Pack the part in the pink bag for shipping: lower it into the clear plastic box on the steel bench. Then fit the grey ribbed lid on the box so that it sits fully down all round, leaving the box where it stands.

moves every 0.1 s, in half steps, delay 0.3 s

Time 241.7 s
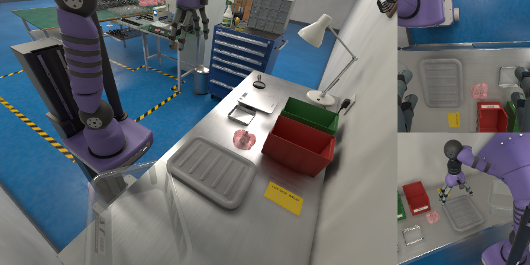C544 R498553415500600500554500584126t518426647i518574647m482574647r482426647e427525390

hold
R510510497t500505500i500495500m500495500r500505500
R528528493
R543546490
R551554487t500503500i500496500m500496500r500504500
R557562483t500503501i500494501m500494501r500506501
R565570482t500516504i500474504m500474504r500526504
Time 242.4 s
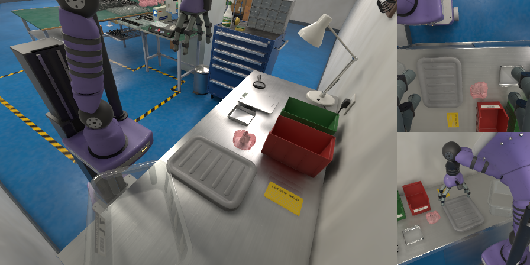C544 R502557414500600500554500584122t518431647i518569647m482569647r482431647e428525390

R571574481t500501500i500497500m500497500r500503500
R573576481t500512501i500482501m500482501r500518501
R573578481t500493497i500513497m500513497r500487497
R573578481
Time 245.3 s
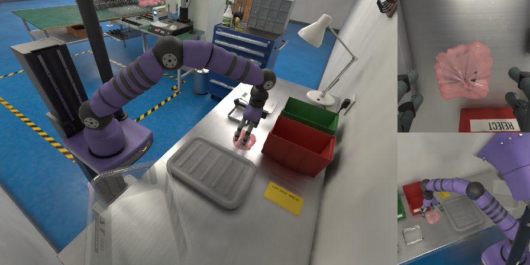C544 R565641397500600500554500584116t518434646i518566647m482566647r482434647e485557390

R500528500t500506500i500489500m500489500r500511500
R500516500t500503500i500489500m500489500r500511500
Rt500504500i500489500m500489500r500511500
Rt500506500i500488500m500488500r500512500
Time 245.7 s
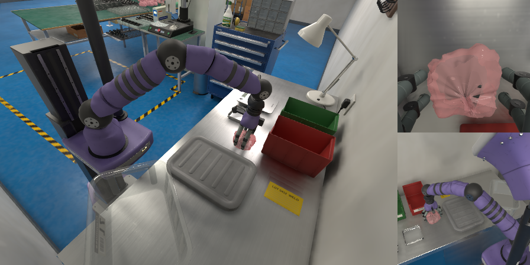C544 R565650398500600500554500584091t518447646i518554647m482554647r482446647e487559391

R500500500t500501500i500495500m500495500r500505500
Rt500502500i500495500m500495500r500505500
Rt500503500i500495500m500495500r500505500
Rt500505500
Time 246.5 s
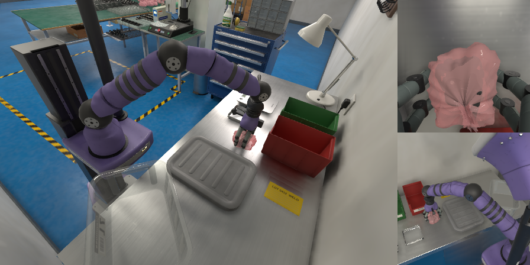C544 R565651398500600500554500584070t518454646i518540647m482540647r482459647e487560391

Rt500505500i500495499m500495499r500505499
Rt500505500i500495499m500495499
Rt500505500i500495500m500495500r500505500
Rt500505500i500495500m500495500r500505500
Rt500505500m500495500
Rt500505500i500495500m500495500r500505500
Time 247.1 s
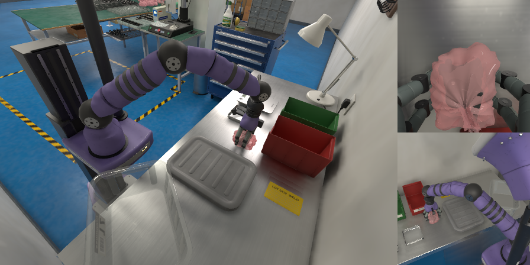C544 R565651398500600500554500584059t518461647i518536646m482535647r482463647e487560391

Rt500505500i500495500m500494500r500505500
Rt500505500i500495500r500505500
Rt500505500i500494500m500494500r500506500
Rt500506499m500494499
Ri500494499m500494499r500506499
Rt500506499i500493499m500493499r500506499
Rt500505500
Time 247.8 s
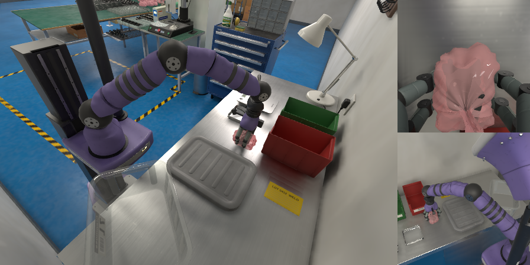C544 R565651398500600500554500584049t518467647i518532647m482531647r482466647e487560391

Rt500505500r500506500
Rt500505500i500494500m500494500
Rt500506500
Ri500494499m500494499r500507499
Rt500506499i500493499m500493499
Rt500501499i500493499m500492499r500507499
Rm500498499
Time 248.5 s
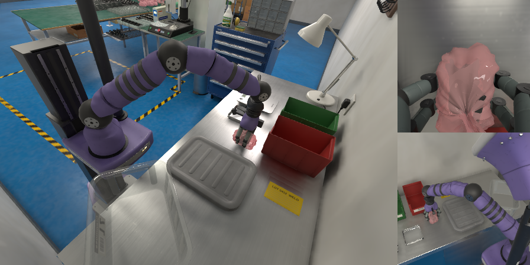C544 R565651398500600500554500584040t518472647i518528648m482528648r482469647e487560391

Ri500499499
Rr500506499
Rt500501499r500506499
Rt500501500i500499500m500499500
Ri500499500r500506500
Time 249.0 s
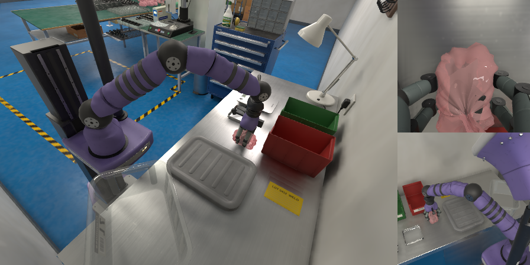C544 R565651398500600500554500584040t518471647i518527647m482528647r482471647e487560391

Rt500501500
Rr500507499
Rm500498499r500508499
Rt500501500i500498499
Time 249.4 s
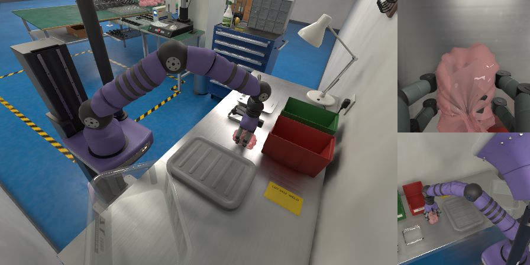C544 R565651398500600500554500584044t518470647i518530647m482530647r482473647e487560391

Rr500507499
Rt500504499i500494499m500494499r500506498
Rt500511497i500484496m500484496r500516494
Rt500518494i500475492m500475492r500524490
Rt500518494i500474491m500474491r500526489
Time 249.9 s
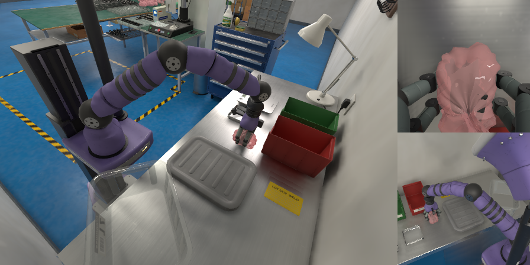C544 R565651398500600500554500584045t518470647i518530647m482531647r482476648e487560391

Rt500515495i500478492m500478492r500522491
Rt500512497i500482494r500519493
Rt500511497i500483494m500482494r500519493
Rt500511497
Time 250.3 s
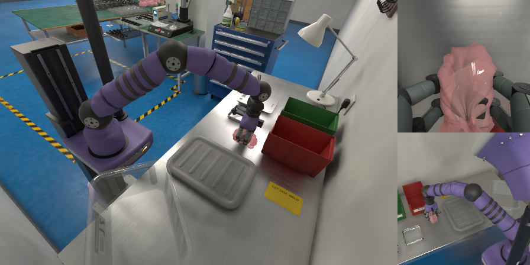C544 R565651398500600500554500584020t518481644i518517643m482518643r482487643e487560391

Rt500512496i500483494m500482494r500520492
Ri500483494m500481493
Rt501512496i500482494r500521491
Ri500482493
R498500500t500512496m500481493r500521491
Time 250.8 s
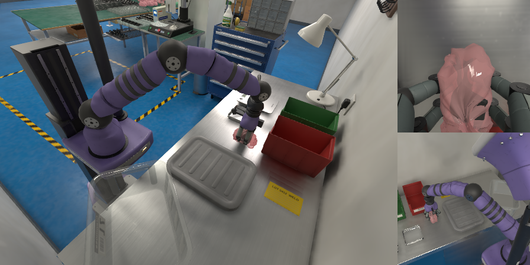C544 R565651398500600500554500584015t518483644i518515643m482516644r482488644e487560391

R498490498t500512495i500482492m500480492
R498476496t500513495i500481492r500522490
R495466494
R493458495
R493448495
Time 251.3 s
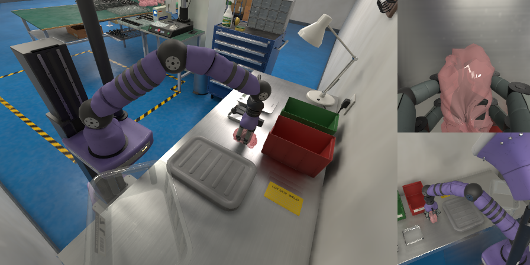C544 R565650397500600500554500584014t518485644i518514644m482515644r482489645e487559391

R493442493
R491440493m500479491
R493444493
R496466496
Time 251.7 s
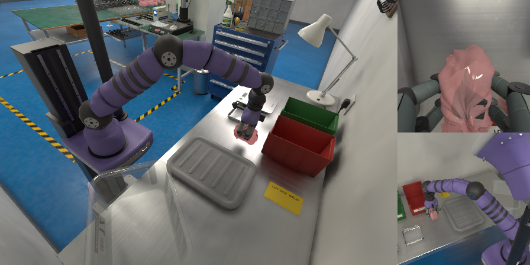C544 R564641396500600500554500584013t518485645i518514644m482515644r482490645e484556390

R498490498m500480492
hold
hold
Rt500513495i500481492
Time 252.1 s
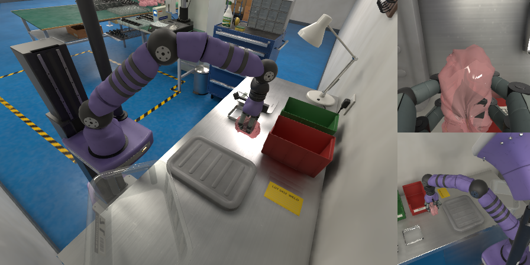C544 R562630395500600500554500584013t518485645i518514644m482515644r482490645e481552389

Rm500479491r500521490
hold
hold
R480484480i500480492r500522490
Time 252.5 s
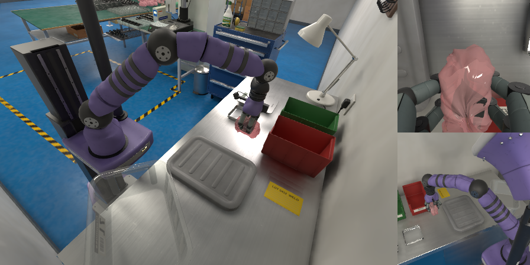C544 R562630395500600500554500584013t518485645i518514644m482515645r482490645e481552389

R460468458
R444456443
R440454439500498500500t500514495m500479491r500522489
R436450434
R433448430500498502500t500514494
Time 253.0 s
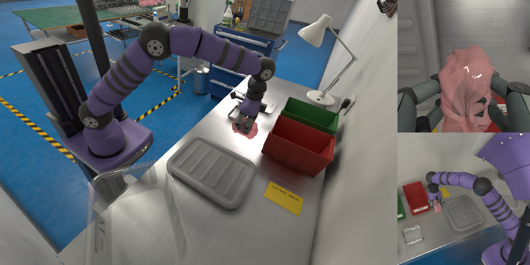C544 R557625389500600500554500584013t518485645i518513644m482515645r482490645e476548387

R431452428500496502500t500514494i500479491m500478491r500523489
R429460428
R427468424500498500500
R427474422m500478490
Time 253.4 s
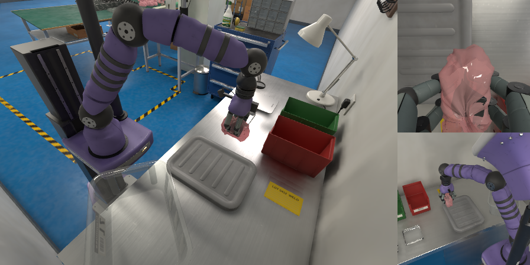C544 R542615374500600500553500585012t518486645i518514644m482515645r482490645e462537381

R427482422498498500500t500515494r500523488
R425488423498496502500
R422494421
R424498419500498500500
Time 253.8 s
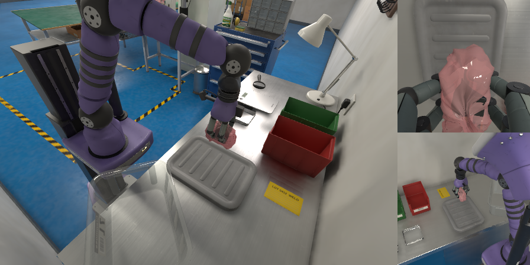C544 R526608357501600500551499586012t518486645i518513645m482514645r482490646e448530378

R424500421500498500500m500477490
R422500421500498502500
R422500421500498502500
R424498421498498500500r500524488
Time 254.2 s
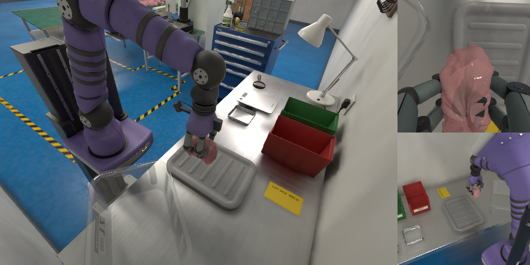C544 R509607339501600500549500587011t518486645i518513645m482514645r482490646e437527376

R424498421498498500500i500478490
R424502421500496500500
R425512423
R429526426
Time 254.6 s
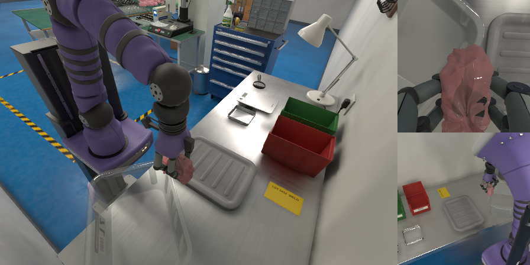C544 R492607321500600500548500588011t518486645i518513645m482514646r482491646e430526374

R442550439
R456570454
R473578472
R487580487e528512479
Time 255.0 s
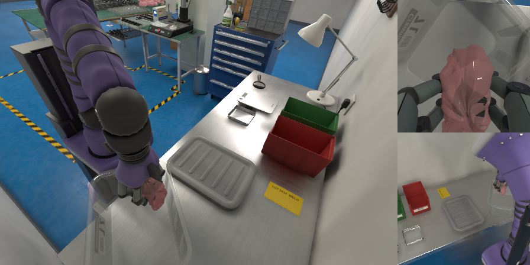C544 R476612305501600500547499589011t518486645i518513645m482514646r482491646e429526370

R496576496m500477489
R500568500
R500560500
R500554500
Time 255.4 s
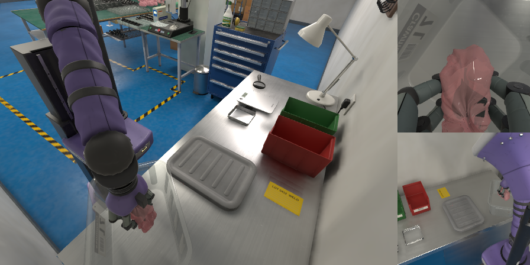C544 R470629299500600500547499589011t518486645i518513645m482514646r482491646e433528364

R500544500
R500536500
R500530502
R500524502i500479491m500478490r500523489
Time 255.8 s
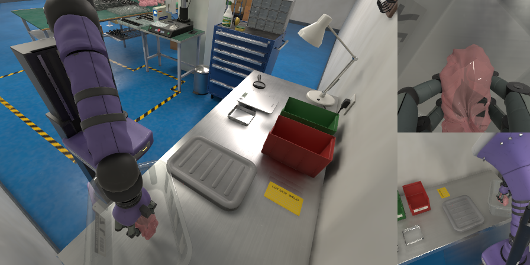C544 R470643299500600500547500588011t518486645i518513645m482514646r482491646e439531360

R500512500t500502498i500493497m500491496r500508496
Rt500477502i500520503m500519502r500478502
Rt500462501i500539502m500537501r500458501
Rt501464500i500538500m500538500r500459499
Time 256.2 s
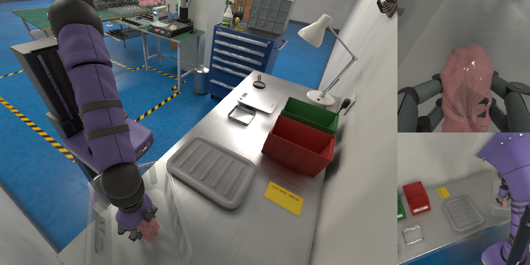C544 R470648299500600500547500589011t518486645i518513645m482515646r482490646e441533357

Rt501475498i500530497m500530497r500467496
Rt500492499i500512498m500512498r500487498
Ri500502500m500502500r500498500
Ri500499501r500502501
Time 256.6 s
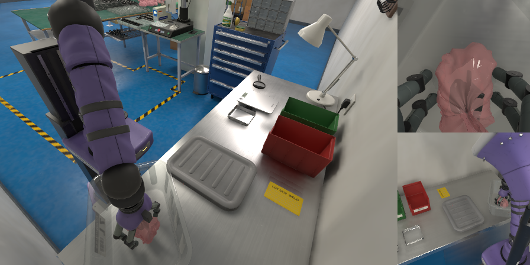C544 R470649299500600500547500589086t518448647i518550648m482550648r482451648e441533356

Rt500498500i500502500m500502500r500498500
Ri500503500m500502500
hold
Ri500501500r500499500
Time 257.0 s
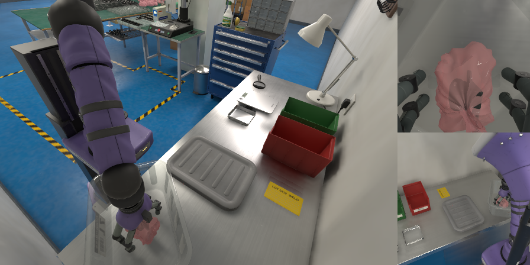C544 R470649299500600500547500588097t518444646i518556647m482557647r482444647e441533356

hold
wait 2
R498480500
R498458500
R500440500
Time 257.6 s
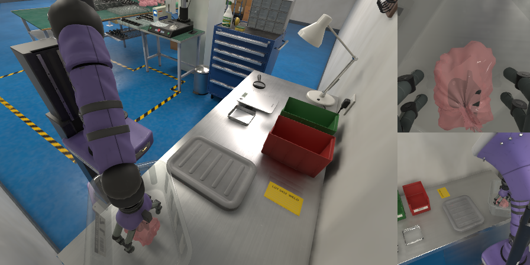C544 R470649299500600500547500588102t518441646i518559646m482559647r482441646e441533356

R502432500t500503500i500497500m500498500r500504500
R500422502t500509500i500491500m500492500r500509500
R502412504t500512500i500488500m500488500r500513500
R514408517500500502500i500488500m500488500r500513500
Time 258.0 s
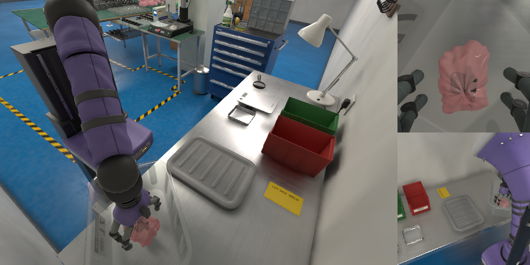C544 R470641299500600500547500588102t518441646i518559646m482559647r482441646e438531360

R529412531498500502500t500506500i500488500m500488500r500513500
R545434552494502503500t500503500i500488500m500488500r500513500
R559462569492502503500t500504500i500488500m500488500r500512500
R567486578492502505500t500506500i500488500m500488500r500512500
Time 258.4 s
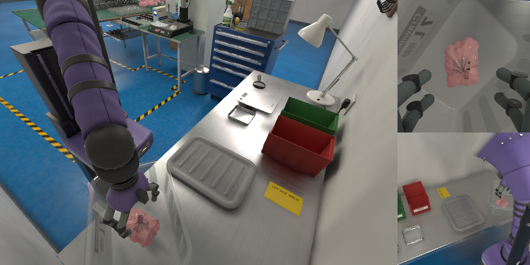C544 R472622301500600500547500588080t518452646i518548646m482548647r482453646e432527367

R570500580492504505500t500508500i500488500m500488500r500512500
R572506582492504503500t500512500i500489500m500488500r500510500
R572506582490502503500t500512500i500495500m500495500r500505500
R570506582490502505500t500512500i500495500m500495500r500503500
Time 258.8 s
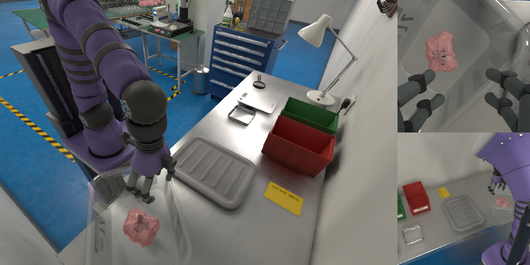C544 R484612315497600494548506588061t518457646i518534647m482535647r482467646e429526374

R570506580492502505500t500501500m500496499r500503500
R570508580492502503500t500505499i500487497m500487497r500512497
R568514580492504503500t500504500i500499500m500499500r500501500
R568520580492504503500t500506499i500495499m500495499r500505499
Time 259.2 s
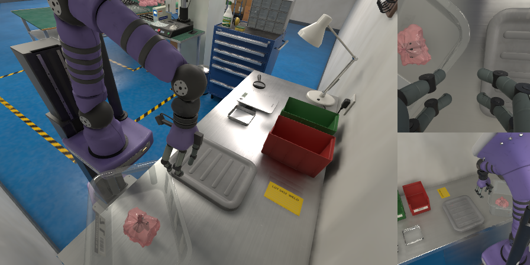C544 R500613333494599487549514586038t518471646i518525647m482525647r482475646e433526377

R567528578492502505500t500511497i500489496m500489496r500511496
R563534574492502505500t500501501i500504501m500504501r500496501
R559540569492502503500e567528526
R554542561492502503500t500495502
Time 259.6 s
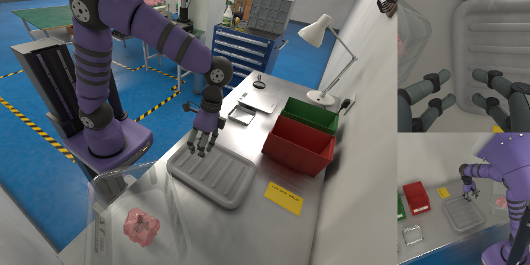C544 R515616350490598481551521583027t518476646i518519646m482519646r482481645e444529379

R549542556492502503500
R543540550494502503500
R538536547494500503500
R534530541494500501500
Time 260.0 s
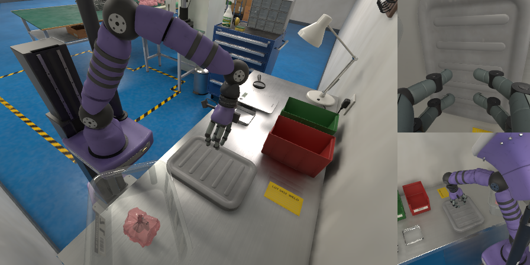C544 R528625366487596475551528581028t518478647i518521646m482521646r482479646e459535384

R532528537496502500500
R527524532498502502500
R522520526498500502500
R513510515498500500500
